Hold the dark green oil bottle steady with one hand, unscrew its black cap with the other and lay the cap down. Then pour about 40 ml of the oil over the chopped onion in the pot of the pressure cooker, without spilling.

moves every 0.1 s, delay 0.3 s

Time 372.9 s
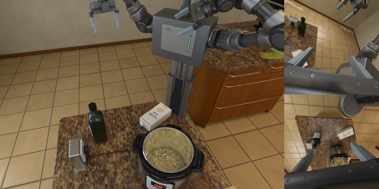C543 R456596466512597477586501550110e450542547 L540588459420556519498466594110e634574403

hold
R500500500501506499500 L496503498
R500500500502516496500 L489507493499499501500
R500500500503526494500 L480513487498498501500
R499500500504533492500 L471518483497497502500
R499500500505536491500 L465523479496497503500
R499501500505538491500 L461526477495496503500
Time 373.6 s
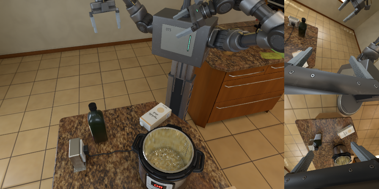C543 R456596466512597477595496531110e449543546 L536591456419556517497467594110e630575401

R500500499505538491500 L460528475495496503500
R500500500504538491500e500500501 L460527475496496503500
R501500500505538491500e503498503 L460528474496495503500
R501499501505537491500 L461529475495495504500
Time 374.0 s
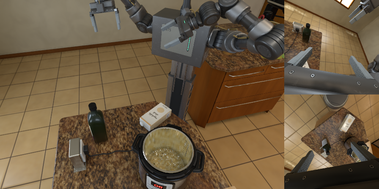C543 R455596466512597477595482476110e446545544 L520601447416554509493473596110e617582397

R501499501505538491500e499501499 L461532475495495504500
R500501500505538491500e501499502 L462533475495496504500
R500501500505538491500 L463534476495496503500
R500500500505538491500e499501499 L466535476495495504500
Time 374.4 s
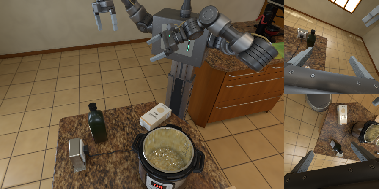C543 R456596466512597477565475428110e446545545 L503614436413550501488479597110e604594394

R500499500504539491500e502499501 L467538477495495504500
R500499500505539491500 L469541478495495504500e485544499
R501500500505538491500 L473541479495495504500
R501500500505537491500e501499501 L476544481494495504500
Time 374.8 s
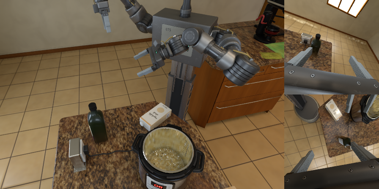C543 R455596466512597477512475404110e447545545 L487629426411546492483485597110e594611392

R500500500505538491500 L479547482495495504500
R500499500505538491500e500500500 L483549484495495504500
R501500500504538491500e501499502 L486550485495496504500
R501500501505538491500 L486551486495496504500
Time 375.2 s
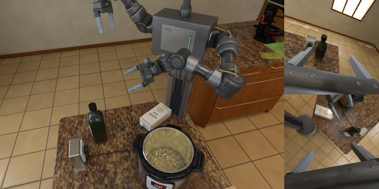C543 R455596466512597477456485411110e447545545 L477648418410541483477491597110e591632394

R501500501505538491500e499501499 L484550486495496504500
R500500500505538491500e500499501 L482549486496496503500
R499500500505538491500e502498502 L481543487497497503500
R500500500505538491500 L480537489497498503500
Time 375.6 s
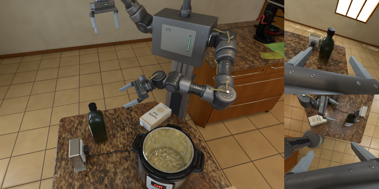C543 R456596466512597477414499449110e446545545 L470670412410535475472497596110e592653399

R500500501504534492500 L482528490498498502500
R500500500503529493500e501500502 L484520492
R500500500502519495500 L489511495
R501499501501508498500
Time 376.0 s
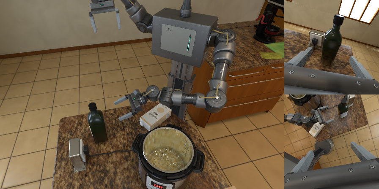C543 R456596466512597477401513500110e446545544 L462686407410532470469500595110e587663405

L500500500
hold
hold
L495502499
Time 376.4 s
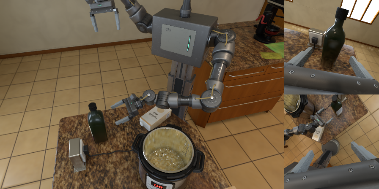C543 R456596466512597477403517518110e447545545 L459689406410531470468500595110e584664407

L488505497500501500500
L480509495499502500500
L471512493499503500500
L464515491500503500500
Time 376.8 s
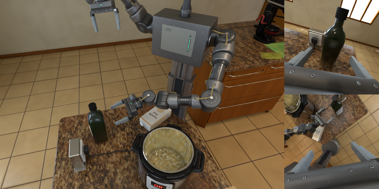C543 R456596466512597477403517517110e447545545 L457690406410531471469500595110e582664408

L459516489500503500500
L461515489500503500500
L468512492
L477508494
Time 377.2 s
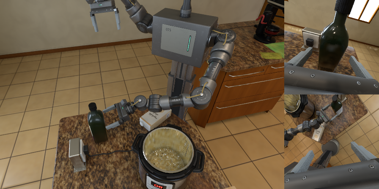C543 R456596466512597477403517517110e447545545 L442696402408531474473500596110e569663415

L484505495
L491502497
L496501499
hold
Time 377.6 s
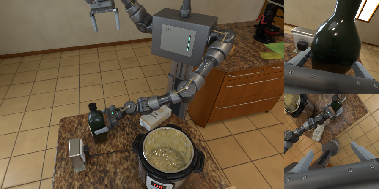C543 R455596466512597477403517517110e447545545 L431700399408531476475500597110e555661425

L501500499500500500460
L501500500500500500460
L500500500500500500460
L500500500500500500460
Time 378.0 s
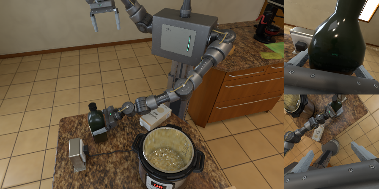C543 R455596466512597477403517517110e447545545 L430701399408531476475500597110e554661426

L500500500500500500460
L500500500500500500490
L500500501500500500490
L500500501500500500490
